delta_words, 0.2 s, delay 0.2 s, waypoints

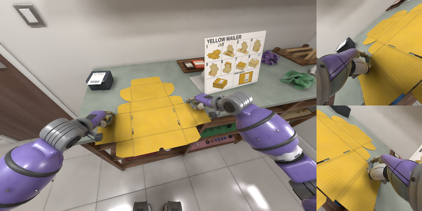R 205 456 351, -5 99 10, -41 -11 91, 0, tips 33 78 94, 29 110 121, 5 40 64, -10 38 59. L -247 456 253, 0 99 12, 0 12 -99, 0, tips 32 -78 94, 29 -111 122, 6 -40 64, -10 -38 59. Base. Head 0 50. Camera 1317, 0 77 64, 100 0 0

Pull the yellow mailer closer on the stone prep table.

R left 4 up 9 near 4 tipnear 1 tipright 1t501500501i500497501m500500500r500499501 L left 3 up 8 away 4 tipnear 1t501500501i500503501m500500500r500500500 B500500500 E499499
